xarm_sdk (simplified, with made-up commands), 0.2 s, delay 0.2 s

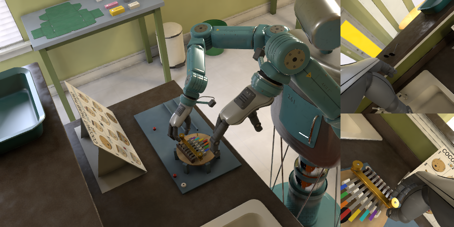R 522 -198 112, 0 0 -100, 98 19 0, 27, tips 14 26 125, 24 67 125, 7 67 125. L 564 240 525, 0 0 -100, -100 0 0, 96, tips 15 12 123, 21 -106 124, 4 -106 125. Base. Camera 876 701 1137, -25 -69 -68, -89 44 -13
right.set_servo_cartesian([522.1, -198.3, 111.5, 179.8, 0.0, 100.7])
right.set_gripper_position(235)
right.move_thumb(14.4, 25.8, 124.5)
right.move_index(23.7, 67.4, 125.4)
right.move_middle(6.6, 67.2, 124.9)
left.set_servo_cartesian([563.8, 240.1, 524.6, 179.9, -0.1, -90.0])
left.set_gripper_position(850)
left.move_thumb(15.2, 12.0, 123.1)
left.move_index(21.2, -105.6, 124.2)
left.move_middle(4.1, -106.2, 125.3)
base.move(0.0, 0.0, 0.0)

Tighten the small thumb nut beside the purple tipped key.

right.set_servo_cartesian([521.7, -199.6, 112.2, 180.0, 0.1, 129.5])
right.set_gripper_position(238)
right.move_thumb(14.6, 25.9, 124.5)
right.move_index(23.5, 67.9, 125.4)
right.move_middle(6.6, 67.3, 124.8)
left.set_servo_cartesian([564.0, 239.8, 524.5, 179.9, -0.1, -90.0])
base.move(-0.1, -0.2, 0.0)
